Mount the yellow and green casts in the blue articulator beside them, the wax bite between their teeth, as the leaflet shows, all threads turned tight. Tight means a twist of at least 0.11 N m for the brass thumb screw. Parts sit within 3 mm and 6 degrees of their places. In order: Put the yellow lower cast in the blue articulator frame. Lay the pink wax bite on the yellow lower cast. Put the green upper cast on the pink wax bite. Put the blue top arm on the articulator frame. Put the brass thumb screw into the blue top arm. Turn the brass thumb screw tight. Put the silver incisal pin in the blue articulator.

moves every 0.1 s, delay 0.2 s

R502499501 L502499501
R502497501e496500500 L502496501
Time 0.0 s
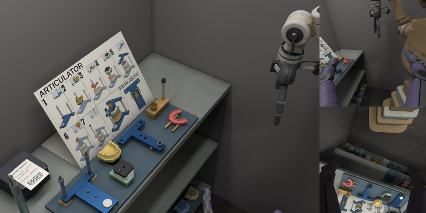C543 R583691450500600500477500403126t500426646i500574647e630627481 L543683362534507594594502465126t500575646i500426647e562709274

R502492501e493496502 L502491501e498493503
R501486500e494489501 L502485501e498486504
R501480500e497482499 L502479501e499480503
R502475501e500478496 L502474501e498476504
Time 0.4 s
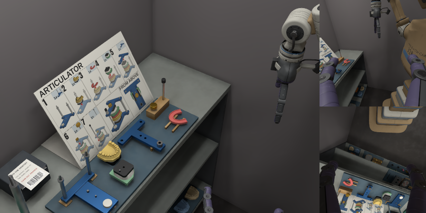C543 R583688450500600500477500403126t500426646i500574647e630626482 L543681362534507594594502465126t500575646i500426647e561708275

R502472501e502476494 L502471501e497474505
R502473501e501476494 L502473501e497475504
R501476500e499478497 L502476501e499476503
R501478501e498479499 L502478501e500477502
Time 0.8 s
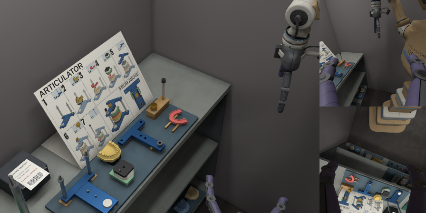C543 R583678450500600500476500403126t500426646i500574647e630617480 L543670362534507594594502465126t500575646i500426647e561699276

R501477501e500478498 L501476501e499476502
R502476501e500478498 L502475501e499476502
R502478501e498479499 L502478501e499478502
R501478501e498479500 L502478501e499478502
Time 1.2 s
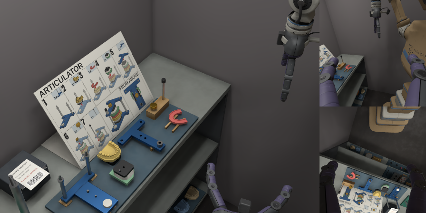C543 R583668450500600500476500403126t500426646i500574647e630607479 L543660362534507594594502465126t500575646i500426647e561689277

R501477501e499478499 L501476501e499476502
R501478501e499479499 L502477501e499477502
R502478501e498479499 L502478501e499478502
R501480500e497480502 L502480501e500479502
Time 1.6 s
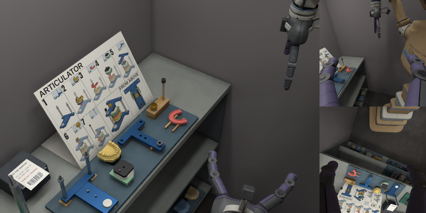C543 R583659450500600500476500403126t500426646i500574647e631598479 L543651362534507594594502465126t500575646i500426647e561680278

R501486500e496483505 L502485501e500483501
R501494501e497492503
hold
L501498501
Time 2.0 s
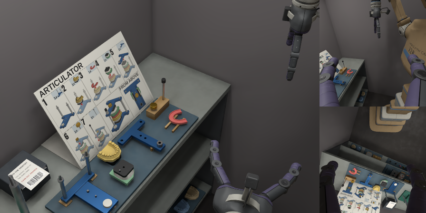C543 R583652450500600500477500403126t500426646i500574647e630589480 L543645362534507594594502465126t500575646i500426647e561672278

hold
hold
hold
B502501500
R502499501 B506504499
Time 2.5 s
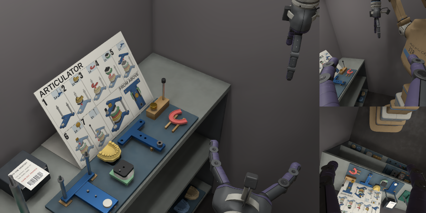C543 R583652450500600500477500403126t500426646i500574647e630589480 L543645362534507594594502465126t500575646i500426647e561671278

B512507498
B517511497
B522514496
B527517495
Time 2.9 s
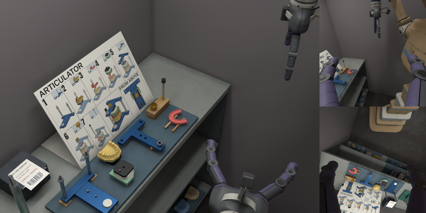C543 R581652450500600500476500403126t500426646i500574647e627589479 L541644362535507594594502465126t500575646i500426647e558671278

B532520494
B535522494
B538524493
B543527492
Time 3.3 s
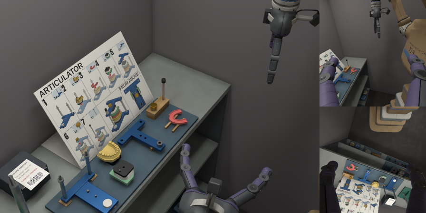C543 R569652446500600500475500403126t500426646i500574647e616589475 L528644359536507593593502464126t500575646i500426647e544671275

B545528492
B547530492
B547530492
B549530492
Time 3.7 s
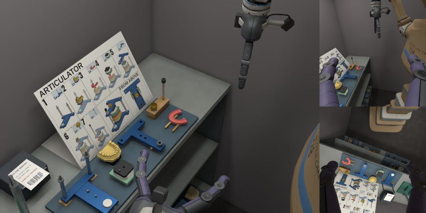C543 R551652441500600500473500404126t500426646i500574647e599589469 L508644355538507592592502462126t500575646i500426647e522671270

B549530491
B549530491
B548530492
B545528492
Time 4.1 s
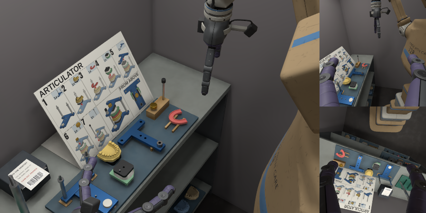C543 R530652436500600500470500404126t500426646i500574647e578589463 L484644351540507591591502460126t500575646i500426647e497671266

B543527492
B540526493
L502499501 B536523494
B533520494
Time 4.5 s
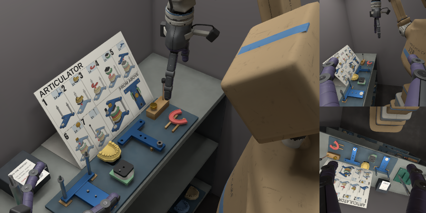C543 R509652432500600500468500405126t500426646i500574647e559589457 L462644347542507590590502457126t500575646i500426647e472671262

B528517495
B522514496
B518512497
B513508498
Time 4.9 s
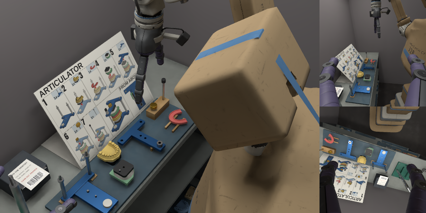C543 R494652429500600500467500406126t500426646i500574647e545589454 L445645345544507590590502456126t500575646i500426647e455671260

B507504499
hold
hold
hold
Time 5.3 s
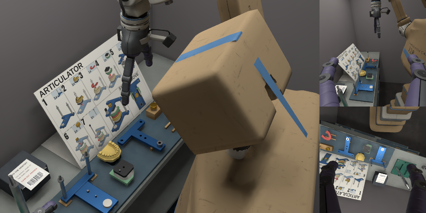C543 R488652427500600500466500406126t500426646i500574647e539589452 L439645344545507589589502455126t500575646i500426647e448671259

hold
hold
hold
hold
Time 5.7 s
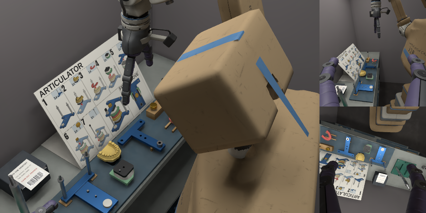C543 R489652428500600500466500406126t500426646i500574647e538589452 L439644345545507589589502455126t500575646i500426647e447671259

hold
R500506503500500501500t500502501i500496501e500502503
R497514506501501502500t500507503i500489504e501503507
R495522510502502504500t500505501i500493502e502504511
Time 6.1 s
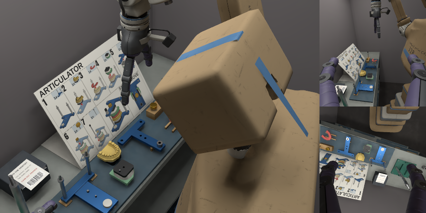C543 R489652428500600500466500406126t500426646i500574647e538589452 L439644345545507589589502455126t500575646i500426647e448671259

R494528513502502505500t500512503i500482504e499507515
R493534514502502506500t500500498i500502497
R491536515503502506500t500498499i500503499
R490537516503503506500t500507501i500490501
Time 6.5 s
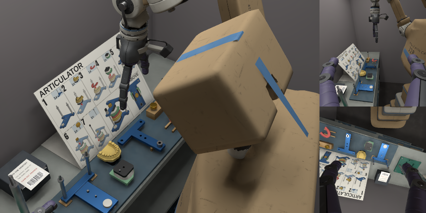C543 R486661431496600503464501407114t500433648i500564650e539591457 L439644345545507589589502455126t500575646i500426647e447671259

R491537516503503507500t500502499i500501498
R491538516503503507500t500503498i500502497
R491538516503502507500t500500497i500505496e486515511
R491538515503502507500t500502499i500500499e485515509
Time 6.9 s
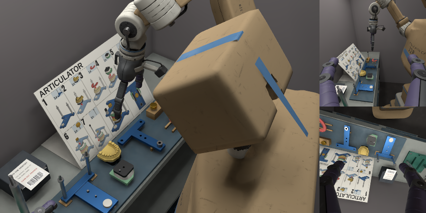C543 R481677438488599508460502408103t500438649i500557650e534597465 L439644345545507589589502455126t500575646i500426647e447671259

R491538516503503507500t500504501i500493501e483517509
R491538516503503507500t500515502i500477502
R490538516503502507500t500504500i500496500
R491537516503502507500i500499499e479530513
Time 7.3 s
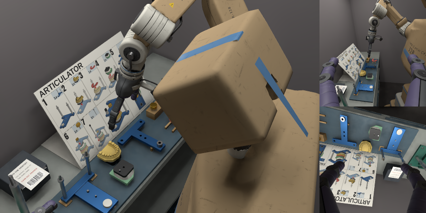C543 R477694444480597512457503410105t500439646i500561647e528604469 L439644345545507589589502455126t500575646i500426647e447671259

R491538517503503507500t500496498i500504498e479535515
R491538517503503507500t500500499i500500499e481539515
R490538517503502507500t500504500i500497500e484539513
R490539516503502507500t500506500i500495500e487541513
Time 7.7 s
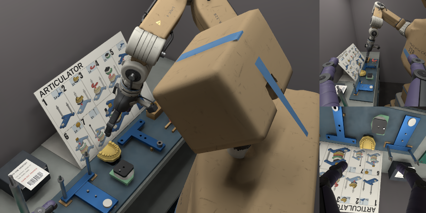C543 R472710451472595517453502412093t500444646i500553647e520615474 L439644345544507589589502455126t500575646i500426647e448671259

R490539516503502507500t500512500i500484500e490542512
R490538516503502507500t500503500i500497500e494544512
R491537515503502507500t500501500i500499500e498545512
R494532512502502506500t500499500e500538509
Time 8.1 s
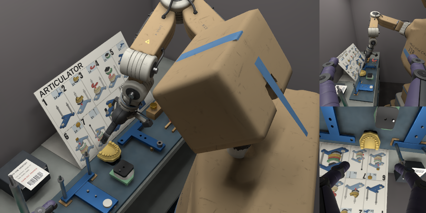C543 R467727457465591521450501413080t500450646i500547647e514632480 L439645345544507589589502455126t500575646i500426647e448671259

R497526508t500499500i500500499
R500515504501500502500t500504500i500491499
Rt500502500i500501500
hold
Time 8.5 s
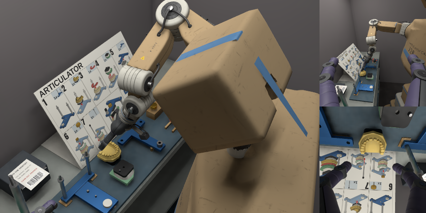C543 R464741462459588525448500415077t500452646i500546647e514647483 L439644345545507589589502455126t500575646i500426647e448671259

hold
hold
hold
hold
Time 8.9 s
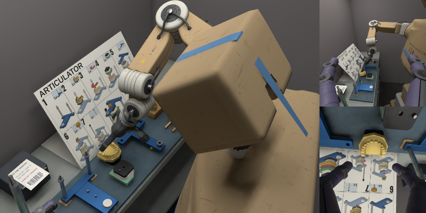C543 R464742462458587525448500415076t500454646i500546647e514648483 L439644345545507589589502455126t500575646i500426647e448671259

R501498499
hold
R501498500
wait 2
R499508501
R497518502i500499500
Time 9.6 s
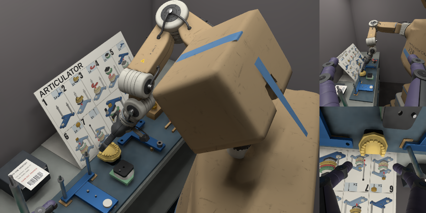C543 R464742462458587525448500415076t500454646i500546647e514648483 L439644345545507589589502455126t500575646i500426647e447671259

R496523503t500504500i500493500
R496522503500500500500t500502500i500498500
R497519503t500506500i500490500
R498515502t500504500i500496500
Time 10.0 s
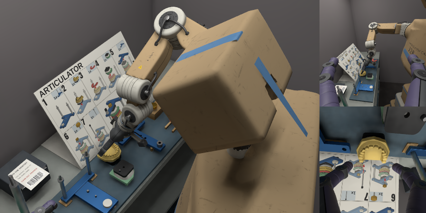C543 R462750463459588525448500415071t500455646i500543647e513653483 L439644345545507589589502455126t500575646i500426647e447671259

R500508501t500504500i500495500
R501502500t500505500i500495500
Rt500505500
Rt500505500i500500499
